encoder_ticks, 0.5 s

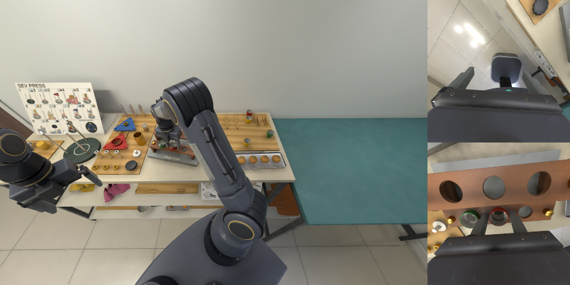R joints -23 45 -34 84 5 55 49, 536 -210 80, -1 1 -100, -80 -60 0, 49. L joints -22 16 -2 96 -19 77 26, 420 149 250, 0 0 -100, 0 -100 0, 110. Torso joints 538. Base. Head -41 50. Camera 31 -50 687, 48 -42 -77, -66 -75 0
1787,2565,1666,3006,2100,2679,2603,49,1795,2226,2024,3137,1835,2919,2342,110,538,0,0,2048,1581,2618

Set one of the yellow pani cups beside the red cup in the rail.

1767,2521,1654,2996,2084,2732,2608,49,1795,2226,2024,3137,1835,2919,2342,110,538,0,0,2048,1582,2618
